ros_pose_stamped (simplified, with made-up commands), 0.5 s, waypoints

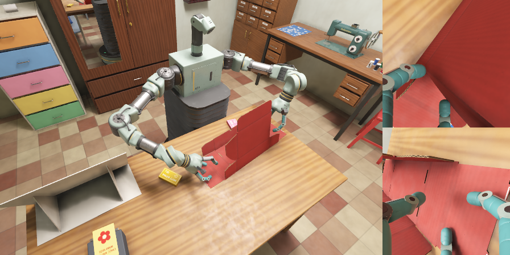R 521 -237 32, 24 74 -63, -19 -60 -77, 67, tips 0 -41 147, 36 21 147, -36 21 146. L 523 116 147, 3 -44 -90, -29 -86 42, 66, tips 0 42 147, 35 -20 146, -34 -23 147. Base. Camera 942 -610 876, -59 37 -71, 53 85 1
right_pose: {position: {x: 0.5210, y: -0.2371, z: 0.0317}, orientation: {x: -0.893, y: 0.140, z: -0.066, w: 0.422}}
right_gripper: {position: 0.0668}
right_thumb: {thumb_x: 0.0000, thumb_y: -0.0412, thumb_z: 0.1468}
right_index: {index_x: 0.0357, index_y: 0.0207, index_z: 0.1470}
right_middle: {middle_x: -0.0359, middle_y: 0.0213, middle_z: 0.1464}
left_pose: {position: {x: 0.5233, y: 0.1164, z: 0.1471}, orientation: {x: 0.963, y: -0.141, z: 0.047, w: 0.223}}
left_gripper: {position: 0.0663}
left_thumb: {thumb_x: 0.0000, thumb_y: 0.0418, thumb_z: 0.1470}
left_index: {index_x: 0.0355, index_y: -0.0205, index_z: 0.1465}
left_middle: {middle_x: -0.0338, middle_y: -0.0226, middle_z: 0.1470}
base: {forward: 0.0000, left: 0.0000, turn_left: 0.000}

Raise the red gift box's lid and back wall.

right_pose: {position: {x: 0.5194, y: -0.2372, z: 0.0166}, orientation: {x: -0.895, y: 0.141, z: -0.067, w: 0.417}}
right_gripper: {position: 0.0866}
right_thumb: {thumb_x: 0.0000, thumb_y: -0.0418, thumb_z: 0.1469}
right_index: {index_x: 0.0407, index_y: 0.0397, index_z: 0.1460}
right_middle: {middle_x: -0.0389, middle_y: 0.0393, middle_z: 0.1484}
left_pose: {position: {x: 0.5116, y: 0.0509, z: 0.0485}, orientation: {x: 0.983, y: -0.125, z: -0.015, w: 0.137}}
left_gripper: {position: 0.0574}
left_thumb: {thumb_x: 0.0000, thumb_y: 0.0408, thumb_z: 0.1460}
left_index: {index_x: 0.0343, index_y: -0.0206, index_z: 0.1466}
left_middle: {middle_x: -0.0358, middle_y: -0.0206, middle_z: 0.1469}
base: {forward: 0.0001, left: 0.0001, turn_left: 0.001}
